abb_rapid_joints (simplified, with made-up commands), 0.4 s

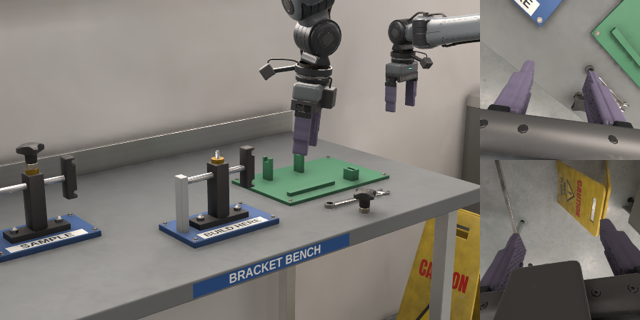R joints 23 4 9 62 1 -86 -10, 553 -335 57, 0 0 -100, 0 -100 0, 94. L joints 44 89 -83 119 -50 -22 -44, 281 455 153, 9 4 -100, 40 -92 0, 60. Torso joints 661. Base. Camera -630 1628 557, 65 -70 -28, -74 -68 -1
T_ROB_R: MoveAbsJ [23.0,3.8,9.0,62.3,0.7,-85.6,-10.5], v10, fine, tool0;
T_ROB_R: g_MoveTo 94.0;
T_ROB_L: MoveAbsJ [43.5,89.4,-83.1,119.0,-50.4,-22.4,-44.4], v10, fine, tool0;
T_ROB_L: g_MoveTo 60.3;
Set_torso [661.1];
Set_base [0.0,0.0,0.0];

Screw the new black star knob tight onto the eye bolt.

T_ROB_L: MoveAbsJ [39.6,80.5,-89.0,125.0,-49.8,-33.0,-32.7], v300, fine, tool0;
